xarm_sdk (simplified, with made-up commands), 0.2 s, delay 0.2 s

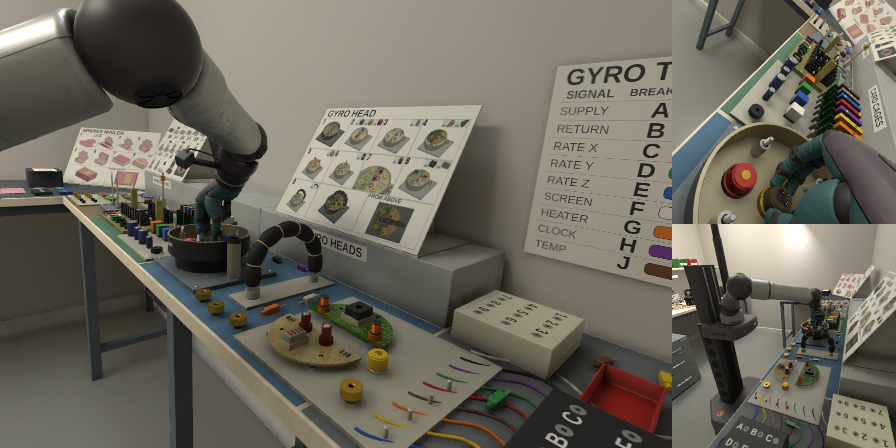R 551 123 866, -1 0 -100, 7 100 0, 17, tips 15 31 124, 24 63 125, 6 64 125, -10 41 58, -21 40 53. Base. Camera 165 -587 1081, 72 66 -21, 68 -73 7
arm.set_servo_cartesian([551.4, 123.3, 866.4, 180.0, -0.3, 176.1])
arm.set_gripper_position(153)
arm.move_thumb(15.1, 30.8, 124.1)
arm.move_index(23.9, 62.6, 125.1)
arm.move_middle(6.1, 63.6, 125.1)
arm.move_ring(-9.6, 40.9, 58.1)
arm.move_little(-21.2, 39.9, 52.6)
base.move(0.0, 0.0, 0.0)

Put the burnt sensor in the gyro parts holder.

arm.set_servo_cartesian([551.5, 121.9, 904.2, 180.0, -0.3, 176.1])
arm.set_gripper_position(24)
arm.move_thumb(17.6, 55.2, 115.2)
arm.move_index(21.7, 50.7, 121.2)
arm.move_middle(5.9, 51.1, 120.1)
arm.move_ring(-10.6, 42.2, 56.4)
arm.move_little(-21.0, 40.3, 51.9)
